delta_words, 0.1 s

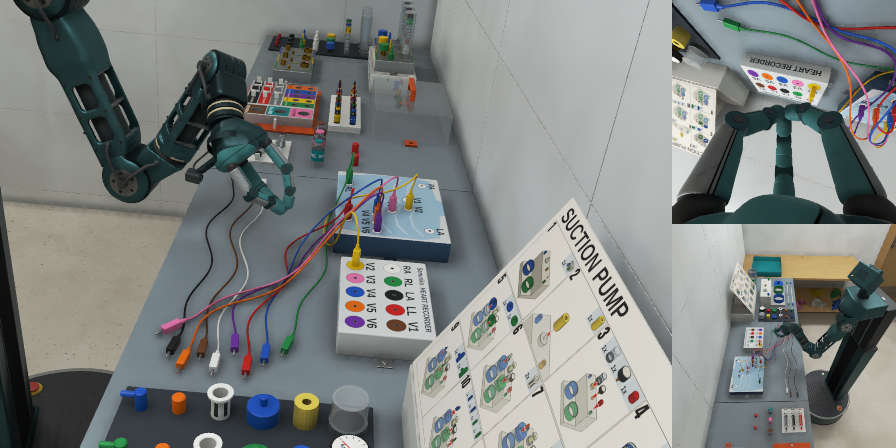R -42 541 1045, 65 70 -30, 49 -7 87, 0, tips 0 -7 152, 7 4 152, -7 4 152. Base. Camera 705, 4 48 88, 100 -9 0

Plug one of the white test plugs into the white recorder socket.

R left 16 down 15 near 40 tipnear 7 ccw 4 tipleft 11t500503498i497498498m504498498 B500500500
